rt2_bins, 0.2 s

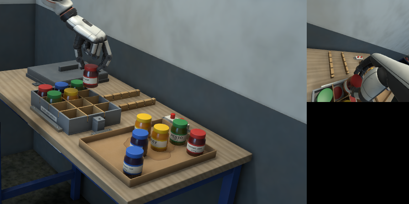R 609 108 182, 4 -3 -100, 83 -56 5, 43, tips 22 33 176, 34 97 178, 9 99 178, -14 61 79, -31 59 72. Base. Camera 9 -1335 690, 49 79 -38, 87 -48 12

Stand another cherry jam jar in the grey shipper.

0 125 140 115 128 128 128 201 128 128 128 128 128 128 128 128 128 128 128 128 128 128 128 128 128 128
